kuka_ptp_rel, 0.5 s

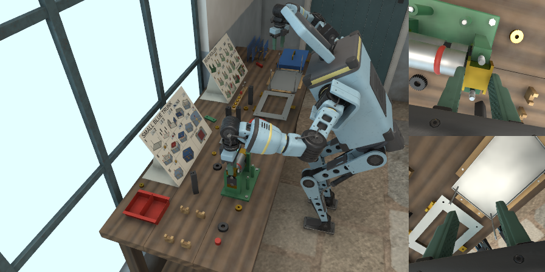R joints 147 58 -80 110 -66 113 92, 432 -298 255, 0 0 -100, -57 -82 0, 50. L joints 146 87 -96 75 87 -108 -12, 404 673 147, -2 -1 -100, 0 100 -1, 32. Torso joints 315. Base. Camera 90 1572 1083, 33 -71 -62, -92 -37 -7

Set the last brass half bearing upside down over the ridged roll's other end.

L: PTP_REL {A1 -0.52, A2 0.32, A3 -0.15, A4 0.61, A5 0.21, A6 0.64, A7 0.34}
L: GRIP(19.7)
